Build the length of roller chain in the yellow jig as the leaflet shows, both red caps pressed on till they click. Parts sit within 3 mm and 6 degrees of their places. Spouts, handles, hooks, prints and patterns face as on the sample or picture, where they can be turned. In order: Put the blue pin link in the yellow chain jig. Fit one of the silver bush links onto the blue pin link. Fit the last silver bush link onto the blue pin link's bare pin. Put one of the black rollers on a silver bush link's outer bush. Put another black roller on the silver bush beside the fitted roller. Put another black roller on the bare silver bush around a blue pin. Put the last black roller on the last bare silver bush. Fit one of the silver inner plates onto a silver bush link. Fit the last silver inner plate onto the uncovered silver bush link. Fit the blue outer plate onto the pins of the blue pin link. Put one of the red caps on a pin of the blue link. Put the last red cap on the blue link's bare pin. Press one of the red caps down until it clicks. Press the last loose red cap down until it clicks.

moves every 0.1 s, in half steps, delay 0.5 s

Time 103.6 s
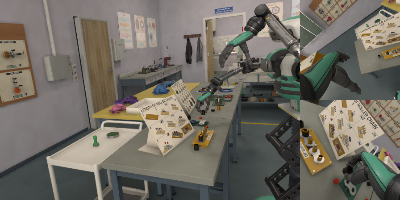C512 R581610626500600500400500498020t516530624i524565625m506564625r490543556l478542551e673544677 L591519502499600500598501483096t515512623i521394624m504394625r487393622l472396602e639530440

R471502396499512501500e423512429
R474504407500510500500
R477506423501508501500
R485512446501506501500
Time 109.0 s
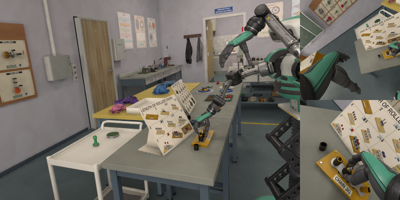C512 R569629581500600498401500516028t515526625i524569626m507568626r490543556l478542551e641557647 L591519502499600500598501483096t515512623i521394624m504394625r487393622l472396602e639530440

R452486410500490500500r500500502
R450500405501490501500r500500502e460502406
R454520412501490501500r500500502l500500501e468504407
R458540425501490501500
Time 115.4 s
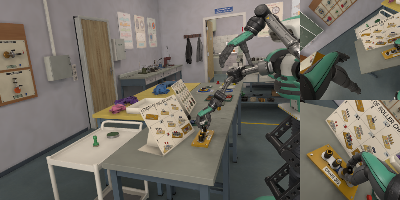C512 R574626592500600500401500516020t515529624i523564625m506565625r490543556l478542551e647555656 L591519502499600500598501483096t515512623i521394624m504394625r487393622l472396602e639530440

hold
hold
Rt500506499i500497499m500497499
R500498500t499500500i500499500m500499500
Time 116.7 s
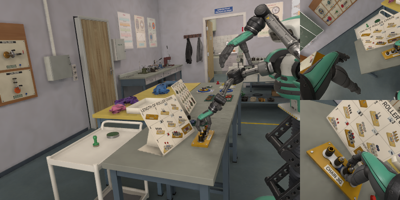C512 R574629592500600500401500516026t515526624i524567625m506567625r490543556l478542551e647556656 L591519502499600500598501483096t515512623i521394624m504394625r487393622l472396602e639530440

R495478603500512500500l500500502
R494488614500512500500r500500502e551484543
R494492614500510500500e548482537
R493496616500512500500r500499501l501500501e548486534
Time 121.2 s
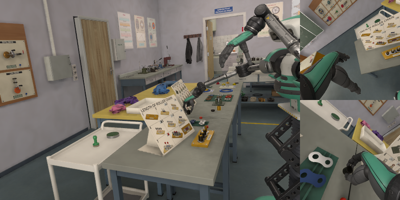C512 R567620688500600500414500551020t515530624i523566625m506565625r490541557l479541552e671545676 L591519502499600500598501483096t515512623i521394624m504394625r487393622l472396602e639530440

R514498386500496500500e478498491
R514500386500496500500
R514500386499496499500
R516500385499496499500
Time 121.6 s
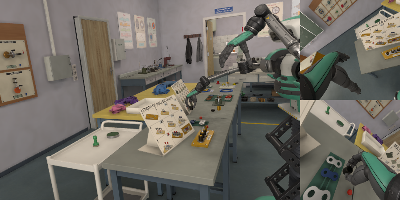C512 R570611668500600500413500549020t515530624i523566625m506565625r490543556l478542551e673544677 L591519502499600500598501483096t515512623i521394624m504394625r487393622l472396602e639530440

R514502386500496500500
R514504386500496500500e452506471
R514506389499496499500
R514510394499496499500
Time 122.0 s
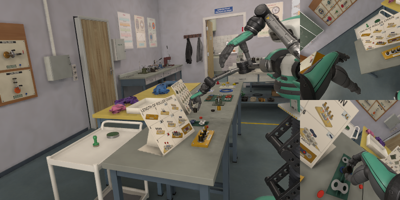C512 R573610645500600501411499546020t515530624i523566625m506565625r490543556l478542551e668544675 L591519502499600500598501483096t515512623i521394624m504394625r487393622l472396602e639530440

R514520403500496497500
R510528428500496500500
R505536455
R502534482e488510487
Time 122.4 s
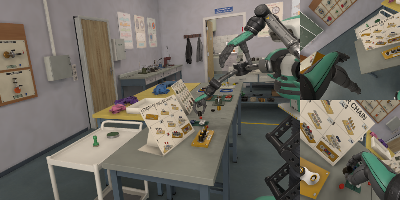C512 R576611622500600500410500544020t515530624i523566625m506565625r490543556l478542551e659546669 L591519502499600500598501483096t515512623i521394624m504394625r487393622l472396602e639530440

R502526493
R501512501
hold
hold
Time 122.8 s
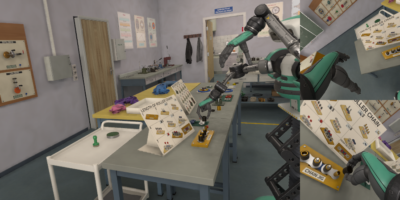C512 R579615605500600500409500542020t515530624i523566625m506565625r490543556l478542551e652550662 L591519501499600500598501483096t515512623i521394624m504394625r487393622l472396602e639530440

hold
hold
R500504503499500501500
R501506504494500503500
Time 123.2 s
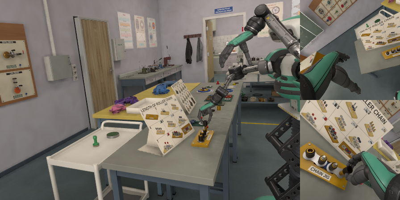C512 R579620603500600500409500541020t515530624i523566625m506565625r490543556l478542551e651551661 L591519502499600500598501483096t515512623i521394624m504394625r487393622l472396602e639530440

R501508504
R500506503t500511497i499493498
R500506500
R501508499
R501516499
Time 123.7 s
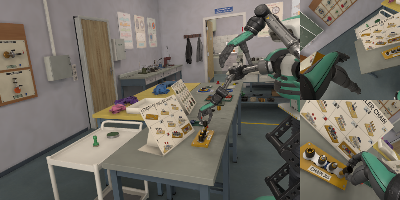C512 R579621603500600498409500541020t515530624i523566625m506565625r490543556l478542551e652552662 L591519502499600500598501483096t515512623i521394624m504394625r487393622l472396602e639530440

R500524500
R500528500
R500526500
R500524500
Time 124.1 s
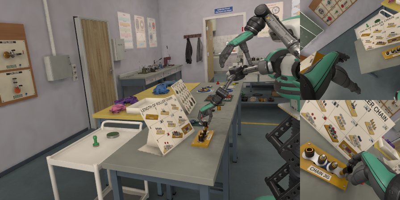C512 R579622604499600497409500541020t515530624i523566625m506565625r490543556l478542551e652552662 L591519502499600500598501483096t515512623i521394624m504394625r487393622l472396602e639530440

R500522500
R500516500
R500510500
hold
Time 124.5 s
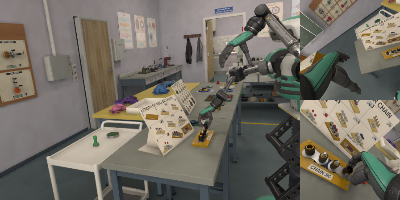C512 R579627604499600497409501541020t515530624i523566625m506565625r490543556l478542551e652555661 L591519502499600500598501483096t515512623i521394624m504394625r487393622l472396602e639530440

hold
R501500501t501508498i500495499m500496499
Rt500503500i500498500m500498500
Rt500499500i500501500m500501500
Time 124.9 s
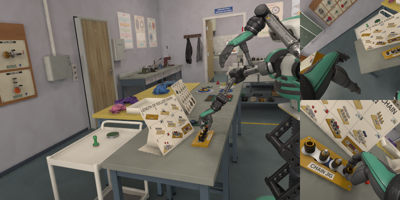C512 R579631604499600497409500541020t515530624i523566625m506565624r490543556l478542551e652556661 L591519502499600500598501483096t515512623i521394624m504394625r487393622l472396602e639530440

R500498500t500499500i499501500m500501500
R500492500t500498500i499502500m500502500
R500480500t500498500i500502500m500503500
R500460500t500494500i500506500m500506500r500499501l500499501e498478507
R500444500t500493500m500506500r500499502e500470508
R500440500i500504500m500505500r500498506l501498505
R500446500r500499504l501499504
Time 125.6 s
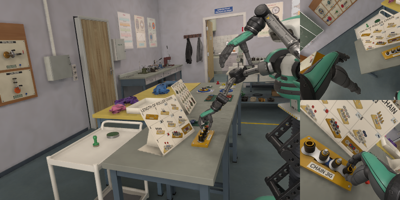C512 R579630604499600497409500541024t515527624i523567625m506566625r490543556l478542551e652556661 L591519502499600500598501483096t515512623i521394624m504394625r487393622l472396602e639530440

R503462500r500499506l501499506
R500474500r500499505
Rr500498503l500499503
Rr500500502l500500502
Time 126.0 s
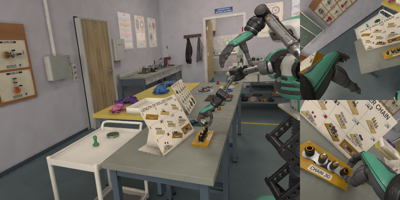C512 R579621604499600497409500541037t515521624i523573625m506573625r490542558l478540553e652552662 L591519502499600500598501483096t515512623i521394624m504394625r487393622l472396602e639530440

Rr500500501
R500498500
hold
Rt500499500i500502500
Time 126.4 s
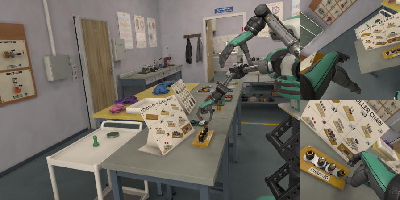C512 R579615604499600497409500541039t515520624i523574625m506574625r490540565l479539559e653550663 L591519502499600500598501483096t515512623i521394624m504394625r487393622l472396602e639530440

Rt500492502i498510502m499491496
Rt500481502i495519502m499478480
Rt501476500i495525499m500472461
Rt501477497i494521496m501481457
Rm501493473
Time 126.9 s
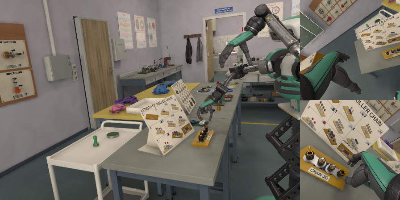C512 R579615604499600497409500541039t515520624i523574625m506574625r490540566l478539560e653550663 L591519502499600500598501483096t515512623i521394624m504394625r487393622l472396602e639530440

hold
Rm500500497
hold
hold
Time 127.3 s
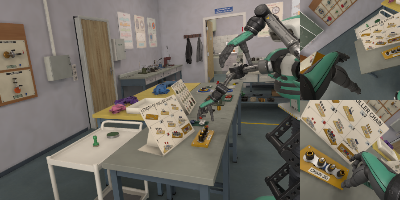C512 R579615604499600497409500541063t515495625i518601625m506544586r490540566l478539560e653550663 L591519502499600500598501483096t515512623i521394624m504394625r487393622l472396602e639530440

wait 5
R502498511t500502501i500492502
R505496526t500507501i500486502
R507494551t500511501i500484501
R510494573501500499500t500513501i500488500
R513496594i500489500e559482543
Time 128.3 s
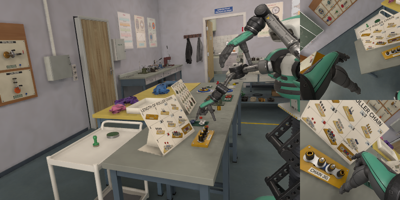C512 R579615604499600497409500541072t515488623i515606624m506544575r490540566l478539560e653550663 L591519502499600500598501483096t515512623i521394624m504394625r487393622l472396602e639530440

R514498604i500488500e569482545
R514500610t500503498i500489500e569480539
R514504610503500500500t500508499i500495500
R514510610t500510500i500497500
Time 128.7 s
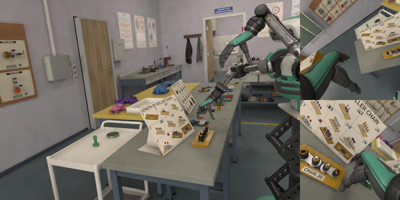C512 R580614613500600498409500541052t515499626i515588625m506544575r490540566l478539560e659549668 L591519502499600500598501483096t515512623i521394624m504394625r487393622l472396602e639530440

R514524604t499512500
R512542592501500499500t500501500i500497500
R510558575t500504500i500492499m500500498r500500499l501500499
R505564547i499500500m500500499r500500501l501500500
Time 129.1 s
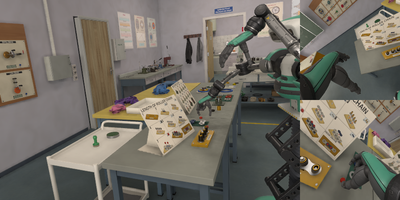C512 R583614635500600499409500541038t515507624i516576626m506544575r490540566l478539560e672545676 L591519502499600500598501483096t515512623i521394624m504394625r487393622l472396602e639530440

R503562524t500505500
R500546506i500501500m500500501r500500501
R501528501501500501500i500501500
R500510500t500501500
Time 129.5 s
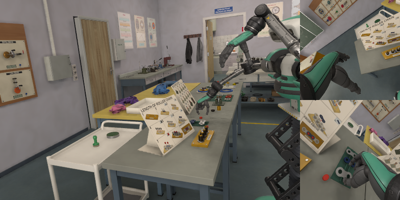C512 R585622654500600500409501541029t515514624i516572625m506544574r490540566l479539560e681546679 L591519502499600500598501483096t515512623i521394624m504394625r487393622l472396602e639530440

R501504499
hold
hold
hold
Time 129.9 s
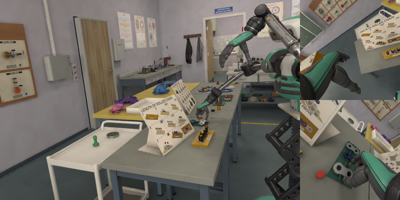C512 R585632657500600500409500541024t515519624i515573625m506544574r490540566l479539560e680548679 L591519502499600500598501483096t515512623i521394624m504394625r487393622l472396602e639530440

R500510500
R500520500
R501524501
R501520501e489500497
R501512501e493498498
hold
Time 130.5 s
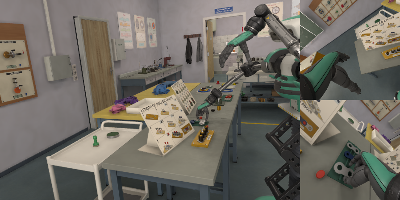C512 R586633657500600500409500541024t515519625i515574625m506544574r490540566l479539560e680549678 L591519502499600500598501483096t515512623i521394624m504394625r487393622l472396602e639530440

R500500500
hold
hold
Rt500505500i500495500
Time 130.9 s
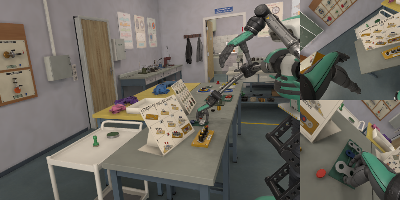C512 R586637657500600500409500541024t515519625i515574625m506544574r490540566l479539560e678549678 L591519502499600500598501483096t515512623i521394624m504394625r487393622l472396602e639530440

hold
Rt500505500i500495500
Rt500505500i500495500
Rt500505500i500495500
Rt500504499i500495499r500500499
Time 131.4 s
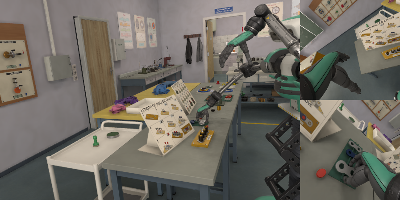C512 R586637657500600500409500541023t515520625i515573625m506544574r490540566l479539560e678550678 L591519502499600500598501483096t515512623i521394624m504394625r487393622l472396602e639530440

Rt501513496i502487496m500500498r500500497l500500498
Rt502521494i503480493m500500497
R500492500t502523493i503478493m500500497r500500497l500500497
R500480497t502523493i503478493m500500497r500500497
R500454494m500500497r500500497l501500498
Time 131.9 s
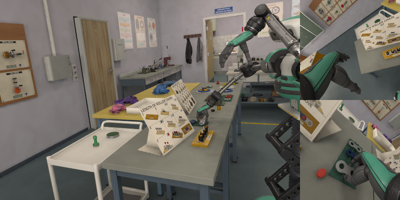C512 R586637657500600500409500541015t515525624i515567625m506544574r490540565l479539559e678550678 L591519502499600500598501483096t515512623i521394624m504394625r487393622l472396602e639530440

R498428489m500500497r500500497l501501498
R493412469m500500497r500500497l501501498
R485416437m500500497l500500498
R478434411m500500497r500501497l500500498
R473456394e436496478
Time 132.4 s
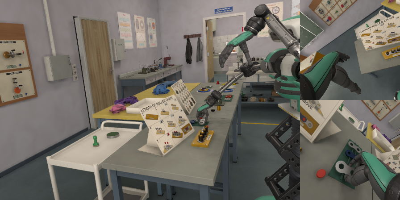C512 R586634656500600500409500541014t515526624i516567625m506544570r490540562l479539556e679548678 L591519502499600500598501483096t515512623i521394624m504394625r487393622l472396602e639530440

R472474387m500501497l500501498e426500470
R472486384e421506462
R472494384r499501499e418512453
R470496386e417512446
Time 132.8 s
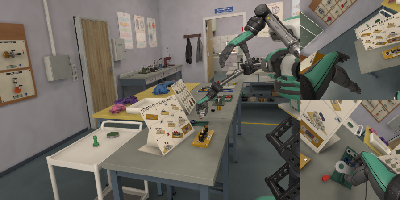C512 R583618646500600500409500541014t515526624i516567625m506544566r491540559l479540553e677546678 L591519502499600500598501483096t515512623i521394624m504394625r487393622l472396602e639530440

R470498386r499501499l500501499e420514438
R470498386e422510431
R472498384
R473502386
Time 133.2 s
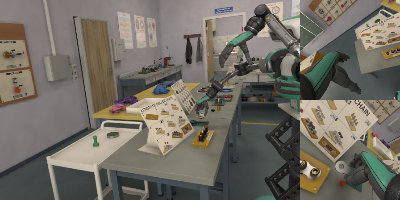C512 R578614622500600500409500541015t515526624i516567625m506545563r490541557l479541552e661547670 L591519502499600500598501483096t515512623i521394624m504394625r487393622l472396602e639530440

R474500393
R478500409
R483504431e467504441
R489508456
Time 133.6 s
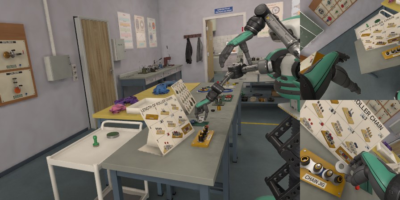C512 R572614599500600501409500541015t515526624i516567625m506545563r490542556l478542551e646549657 L591519502499600500598501483096t515512623i521394624m504394625r487393622l472396602e639530440

R494514476
R499520490
R500518500
hold
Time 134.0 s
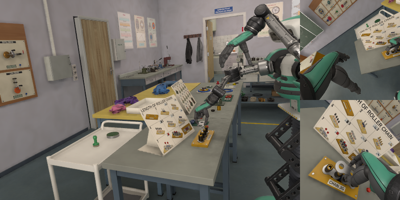C512 R568615580500600500409500541015t515526624i516567625m506545563r490542556l478542551e636552642 L591519501499600500598501483096t515512623i521394624m504394625r487393622l472396602e639530440

R501502501
hold
hold
hold
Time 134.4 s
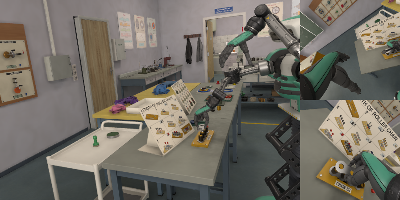C512 R567618577500600500409500541015t515526624i516567625m506545563r490542556l478542551e635553638 L591519502499600500598501483096t515512623i521394624m504394625r487393622l472396602e639530440

R501502501493498504500
R501508501487498507500
R503518503490500507500
R501522501
R500524500499500501500
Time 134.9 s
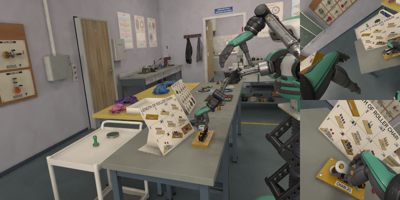C512 R567619577500600500409500541015t515526624i516567625m506545563r490542556l478542551e635553638 L591519502499600500598501483096t515512623i521394624m504394625r487393622l472396602e639530440

R499518499
hold
R500502500
hold
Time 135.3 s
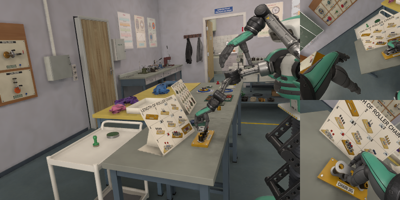C512 R567621577497600494409499541015t515526624i516567625m506545563r490542556l478542551e637556641 L591519502499600500598501483096t515512623i521394624m504394625r487393622l472396602e639530440

hold
Rt504523493r500501500
hold
hold
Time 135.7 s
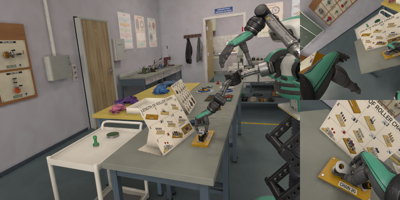C512 R567625577496600494409499541015t515526624i516567625m506545563r490542556l478542551e637557641 L591519502499600500598501483096t515512623i521394624m504394625r487393622l472396602e639530440

R501500501
R501504501
R501506501
R500506500499502501500
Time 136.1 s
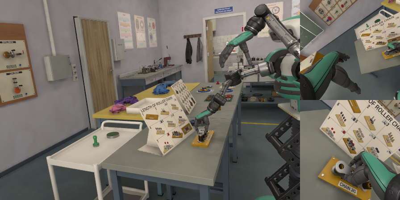C512 R567625577496600494409499541015t516526624i516567625m506545563r490542556l478542551e637557641 L591519502499600500598501483096t515512623i521394624m504394625r487393622l472396602e639530440

R500508500t501523493
R500510500
hold
hold
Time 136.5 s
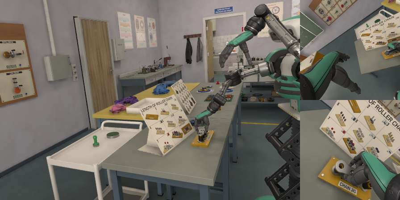C512 R567625577496600494409499541015t517526624i516567625m506545563r490543556l478542551e637558641 L591519502499600500598501483096t515512623i521394624m504394625r487393622l472396602e639530440

hold
Rt501512497i501489497
R500498500t501500500i500499500
Rt500499500i500501500
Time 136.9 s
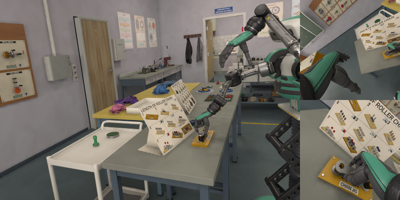C512 R567627577496600493409499541015t516526624i516567625m506545563r490543556l478542551e638559640 L591519502499600500598501483096t515512623i521394624m504394625r487393622l472396602e639530440

R500496500t500499500i500501500
R500486500t500499500i500502500
R501472501t500498500i500502500e497482506
R501448504t500495500i500505500m500499504r500500503l500499503e497470511
R502432511501500499500t500496500i500504500m500498507r500499504
R506438541t500498500m500498507r500498507l501498506
R510460575501502499500m500500506
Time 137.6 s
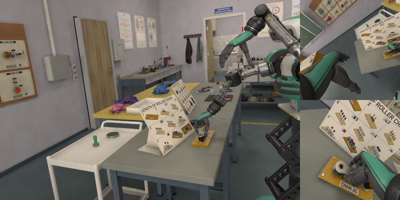C512 R567626577496600493409499541019t515523624i515569626m506545563r490543556l478542551e638558641 L591519502499600500598501483096t515512623i521394624m504394625r487393622l472396602e639530440

R513480602500504497500m500501504r500501503l500500503e544480571
R516492614502504496500m500501503r500500502l500500502e551482570
R514498618503504497500r500500502l500500502e557486567
R514500618503504497500m500500501r500499502e560490562
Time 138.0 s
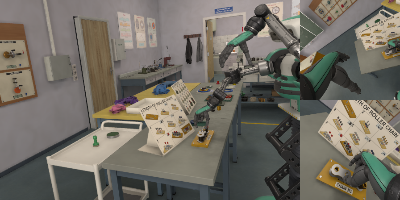C512 R567615580496600494409499541024t515519624i515574626m506543569r490541560l478540554e638552645 L591519501499600500598501483096t515512623i521394624m504394625r487393622l472396602e639530440

R515500617501504499500e562486558
R515500617501504499500l501499501e562486552
R513500617501504499500e561488545
R508500618501504499500e557490538
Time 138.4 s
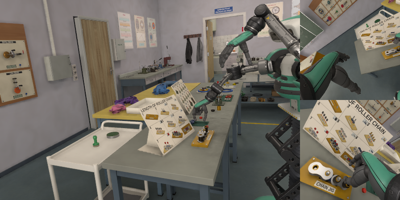C512 R569612602497600495410500544024t515519624i515574626m506543573r490541565l478540558e648549659 L591519502499600500598501483096t515512623i521394624m504394625r487393622l472396602e639530440

R496498616501504499500e544488527
R480500614503500497500
R458498607503496497500
R445500603501494499500
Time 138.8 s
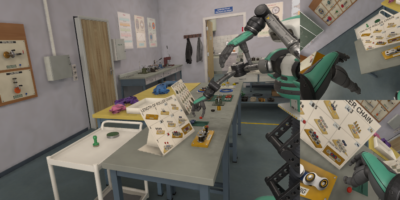C512 R572613626498600496411500546024t515519624i515574626m506543574r490540566l479539560e661547670 L591519502499600500598501483096t515512623i521394624m504394625r487393622l472396602e639530440

R438502598501494499500
R438508593503494500500
R449534575503494500500
R464560552503496500500
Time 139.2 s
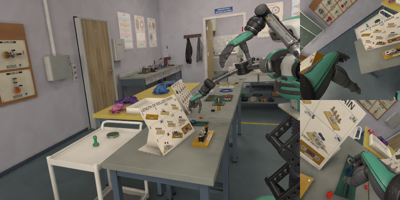C512 R568613649500600498411501546024t515519624i515574626m506543574r490540566l479539560e667545674 L591519502499600500598501483096t515512623i521394624m504394625r487393622l472396602e639530440

R481576526e471526475
R491572508503500500500
R499554499
R502534496
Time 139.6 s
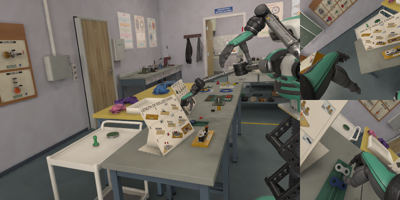C512 R556615668501600498410502543024t515519624i515574626m506543574r490540566l479539560e661547670 L591519502499600500598501483096t515512623i521394624m504394625r487393622l472396602e639530440

R500514497
hold
R500500500
hold
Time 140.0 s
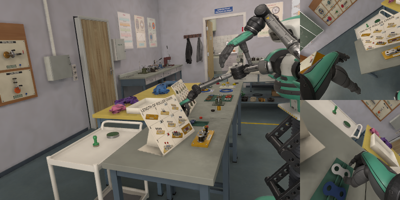C512 R554629671502600500409502542024t515519624i515574626m506543574r490540566l479539560e656552666 L591519502499600500598501483096t515512623i521394624m504394625r487393622l472396602e639530440

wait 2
R500512500500498500500
R499526501
R499534501
R499528501
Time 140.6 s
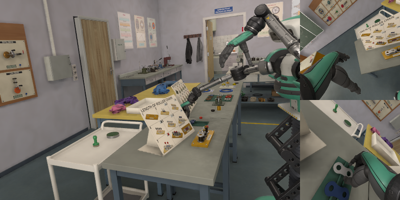C512 R554631671501600500409501542024t515519624i515574626m506543574r490540566l479539560e656553665 L591519502499600500598501483096t515512623i521394624m504394625r487393622l472396602e639530440

R499516499
hold
hold
Rt500503500i500496500
R501500501t500505500i500494500
